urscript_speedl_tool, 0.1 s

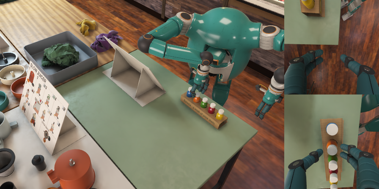R 316 943 985, 0 100 1, 77 -1 63, 44, tips 0 -31 145, 12 30 147, -12 29 147. L 592 886 790, 0 100 0, 78 0 62, 44, tips 0 31 146, 12 -30 146, -12 -30 147. Base. Camera 1052, 0 70 72, 100 -1 0

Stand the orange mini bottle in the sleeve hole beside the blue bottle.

speedl(in_tool([0.025, -0.014, -0.120, 0.00, 0.00, 0.00]), a=5) # right
rq_move(166) # right
set_thumb([0.000, 0.000, 0.000]) # right
set_index([0.000, 0.000, 0.000]) # right
set_middle([0.000, 0.000, 0.000]) # right
speedl(in_tool([0.000, 0.000, 0.000, 0.00, 0.00, 0.00]), a=5) # left
rq_move(166) # left
set_thumb([0.000, 0.000, 0.000]) # left
set_index([0.000, 0.000, 0.000]) # left
set_middle([0.000, 0.000, 0.000]) # left
set_base([0.000, 0.000, 0.00])
